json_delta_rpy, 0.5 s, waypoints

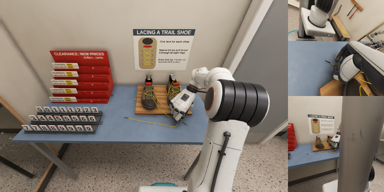R 503 -63 11, 0 1 -100, -67 74 1, 4, tips 24 49 155, 26 86 157, 8 61 105, -14 57 94, -30 56 84. Base. Camera 27 157 587, 78 1 -63, 2 -100 0

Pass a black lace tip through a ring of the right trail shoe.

{"arm": {"position": {"x": -12.9, "y": -13.1, "z": -5.8}, "rotation": {"roll": 0.0, "pitch": 0.1, "yaw": 6.0}, "thumb": {"thumb_x": -0.3, "thumb_y": -0.2, "thumb_z": 0.0}, "index": {"index_x": -0.1, "index_y": -0.3, "index_z": -0.3}, "middle": {"middle_x": -0.1, "middle_y": 0.3, "middle_z": 0.4}, "ring": {"ring_x": -0.1, "ring_y": -0.3, "ring_z": -0.9}, "little": {"little_x": 0.5, "little_y": -0.1, "little_z": 0.1}}}
